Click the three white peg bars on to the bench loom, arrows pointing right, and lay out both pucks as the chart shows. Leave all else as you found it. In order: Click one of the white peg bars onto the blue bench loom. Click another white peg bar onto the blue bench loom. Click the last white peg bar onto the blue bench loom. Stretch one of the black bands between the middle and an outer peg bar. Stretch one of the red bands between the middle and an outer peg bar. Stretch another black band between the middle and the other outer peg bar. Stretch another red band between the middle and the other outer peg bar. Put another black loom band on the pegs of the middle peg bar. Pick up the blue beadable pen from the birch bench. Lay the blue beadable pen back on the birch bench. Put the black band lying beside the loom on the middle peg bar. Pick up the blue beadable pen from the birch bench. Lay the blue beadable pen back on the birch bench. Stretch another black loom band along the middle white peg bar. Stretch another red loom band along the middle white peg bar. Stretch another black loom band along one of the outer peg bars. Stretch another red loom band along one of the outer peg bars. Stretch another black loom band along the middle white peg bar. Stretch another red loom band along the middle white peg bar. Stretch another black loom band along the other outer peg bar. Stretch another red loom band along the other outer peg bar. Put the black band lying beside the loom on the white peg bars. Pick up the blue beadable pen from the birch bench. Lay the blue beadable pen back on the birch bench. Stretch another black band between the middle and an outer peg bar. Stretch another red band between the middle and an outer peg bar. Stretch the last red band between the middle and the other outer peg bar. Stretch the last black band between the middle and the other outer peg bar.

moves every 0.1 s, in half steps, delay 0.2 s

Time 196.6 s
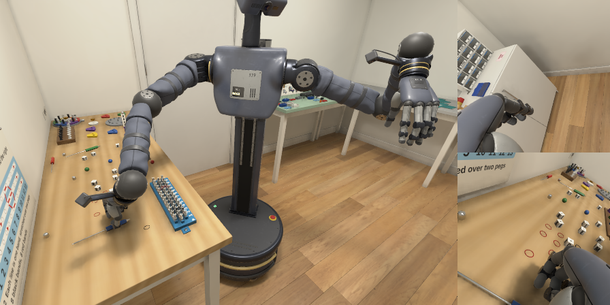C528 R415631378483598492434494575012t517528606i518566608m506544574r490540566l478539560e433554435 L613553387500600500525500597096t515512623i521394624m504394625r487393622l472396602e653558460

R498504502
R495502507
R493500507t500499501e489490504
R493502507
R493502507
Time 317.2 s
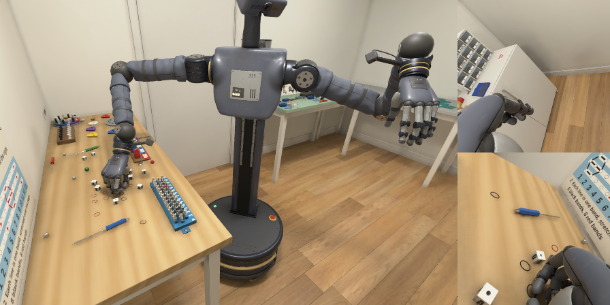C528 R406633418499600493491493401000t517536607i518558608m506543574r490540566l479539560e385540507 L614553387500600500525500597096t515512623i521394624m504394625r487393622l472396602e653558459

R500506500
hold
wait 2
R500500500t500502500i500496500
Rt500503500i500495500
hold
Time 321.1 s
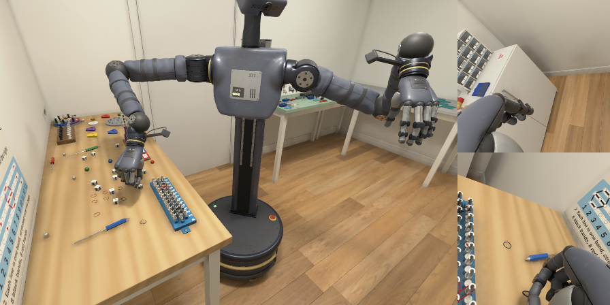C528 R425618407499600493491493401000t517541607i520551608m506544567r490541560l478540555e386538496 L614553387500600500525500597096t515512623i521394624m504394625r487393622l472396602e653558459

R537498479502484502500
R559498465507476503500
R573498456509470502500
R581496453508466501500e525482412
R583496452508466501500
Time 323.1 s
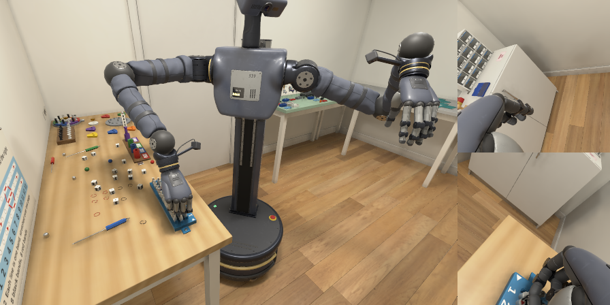C528 R469623384495600507554509417000t517541607i520551608m506544567r490541560l478540555e408534450 L614553387500600500525500597096t515512623i521394624m504394625r487393622l472396602e653558459

R501500508486498521500
R503500506484498523500
R503498506482498524500
R503498506482498524500
R503500508482498524500
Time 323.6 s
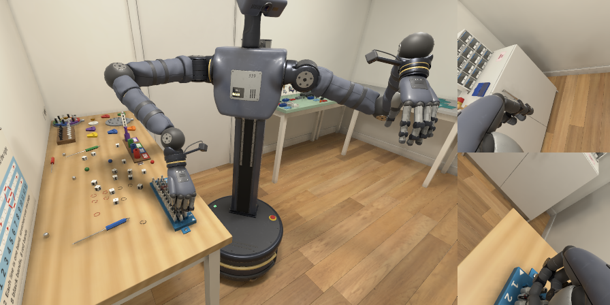C528 R469623386477597494554508416000t517541607i520551608m506544567r490541560l478540555e408536450 L614553387500600500525500597096t515512623i521394624m504394625r487393622l472396602e653558459

R503502508484498521500
R501500508485498519500e507504493
R496500511488500510500
R491500516490500502500
R489502516493500497500
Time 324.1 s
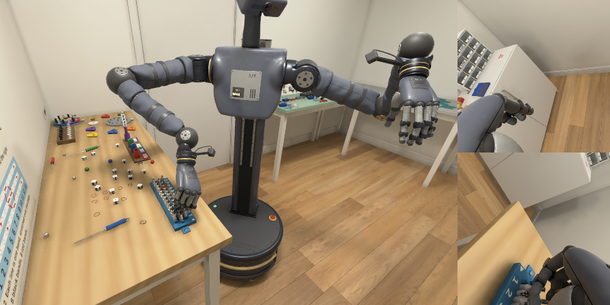C528 R468623387462590480554504416000t517541607i520551608m506544567r490541560l478540555e410539449 L614553387500600500525500597096t515512623i521394624m504394625r487393622l472396602e653558459

R488500510495500497500
R491500504
R491500498
R493500495
R493500495
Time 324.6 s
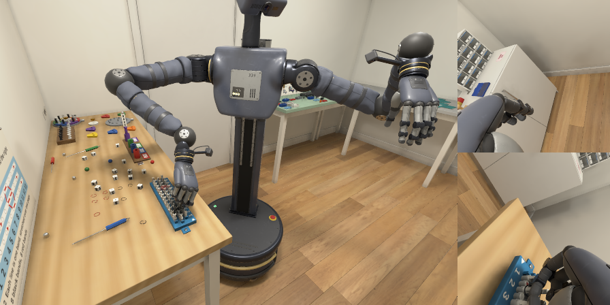C528 R466623389463590477554500416000t517541607i520551608m506544567r490541560l478540555e407540452 L613553387500600500525500597096t515512623i521394624m504394625r487393622l472396602e653558459

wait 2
Rm500500501
hold
R500500500500500498500
R502498500503500493500
R504498497508500486500
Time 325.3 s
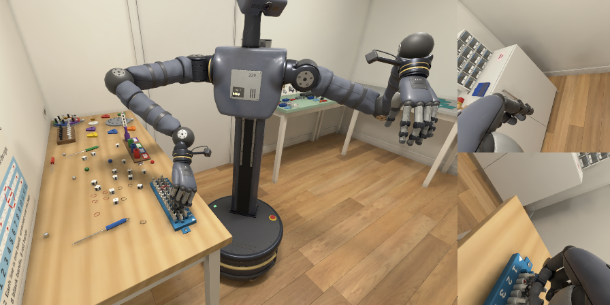C528 R465623388463590477554501416000t517541607i520551608m506544568r490541560l478540555e406540453 L614553387500600500525500597096t515512623i521394624m504394625r487393622l472396602e653558459

R503498493514500477500
R502498491519500470500
R504496489518498466500t500504498
R504496491514498467500
R503492493508500468500e495480505
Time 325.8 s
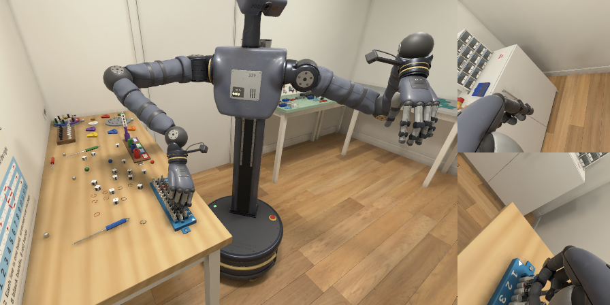C528 R467623387481597487554500416000t517541607i520551608m506544568r490541560l478540555e404537455 L613553387500600500525500597096t515512623i521394624m504394625r487393622l472396602e653558459

R503488493505500473500e495480505
R501482496503500483500
R503478495501500492500
R506478491
R510482486
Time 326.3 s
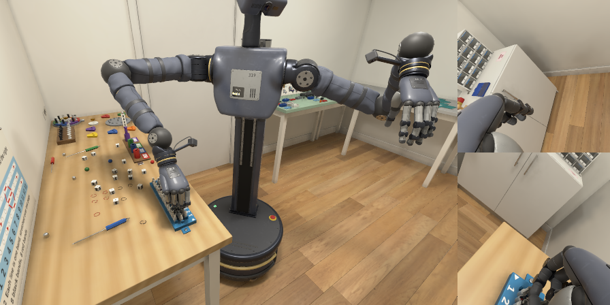C528 R468620386503600494554493416000t517541607i520551608m506544568r490542560l478540555e403532456 L613553387500600500525500597096t515512623i521394624m504394625r487393622l472396602e653558460

R511490484
R510494486
hold
hold
R500500500
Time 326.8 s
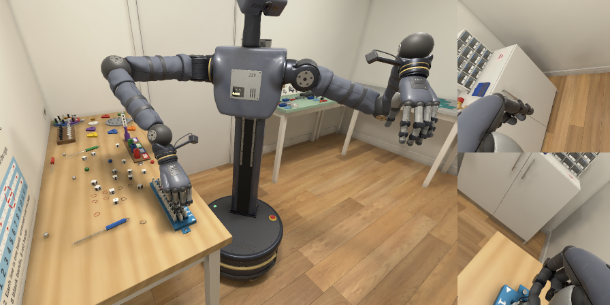C528 R471616382504600494554493416000t517541607i520551608m506544568r490542560l478540555e405530454 L614553387500600500525500597096t515512623i521394624m504394625r487393622l472396602e653558460

hold
R498500500
R485502505500506500500
R468502512500516500500
R447504522500526500500
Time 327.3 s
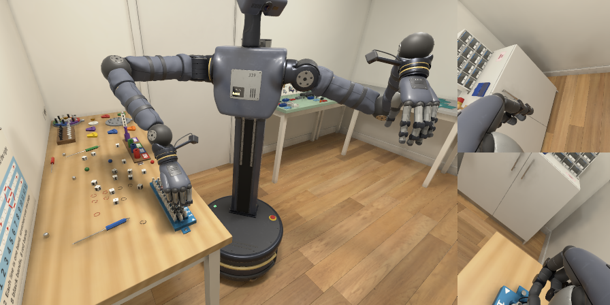C528 R469616383504600494553493415000t517541607i520551608m506544568r490542560l478540555e404530454 L614553387500600500525500597096t515512623i521394624m504394625r487393622l472396602e653558460

R430506527500534500500
R424506528500536500500e462518560
R423506526500536500500
R425508526500536500500
R425514524500536500500
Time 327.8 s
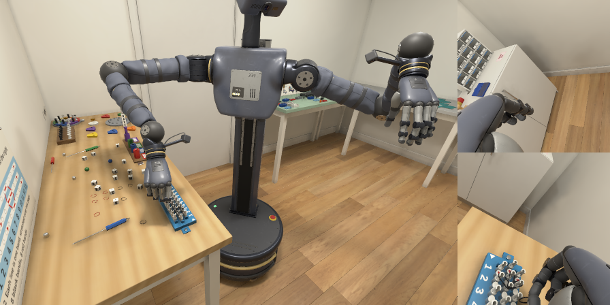C528 R452618389502600493526492404000t517541607i520551608m506544568r490542560l478540555e395536469 L613553387500600500525500597096t515512623i521394624m504394625r487393622l472396602e653558459

R426532516500536500500
R430550509500534500500
R444556504500526500500
R460548503500518500500e502520502
R479534508500510502500e502512500
